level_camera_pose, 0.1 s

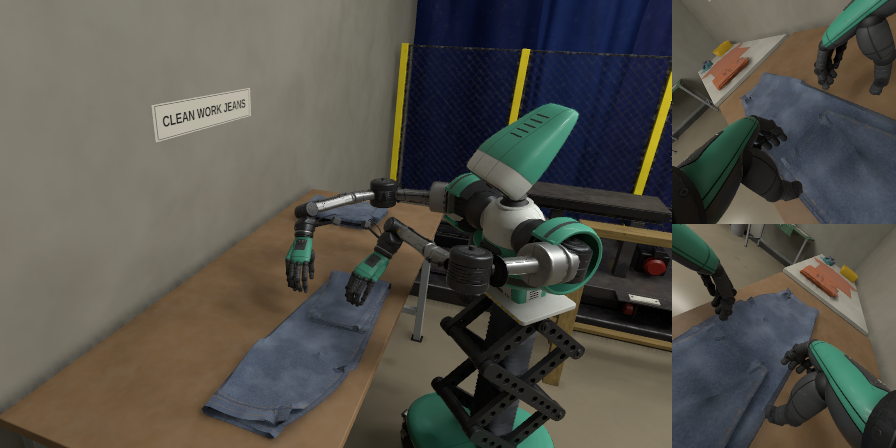R -61 713 1227, 12 99 -3, -24 0 -97, 66, tips 15 6 124, 21 87 125, 4 87 125, -13 88 122, -27 90 109. L 97 711 1163, -9 99 8, 69 1 72, 65, tips 15 -7 124, 21 -87 125, 4 -87 125, -12 -87 122, -28 -90 109. Base. Camera 1620, 1 39 92, 100 -4 0
R485678557512599497476500403066t500500500i500500500m500500500r500500500l500500500 L524678541491599508569501572065t500500500i500500500m500500500r500500500l500500500 B500500500

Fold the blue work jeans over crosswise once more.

R485678556513599497476500403066t500499500 L524678541491599508570501572065 B518521501
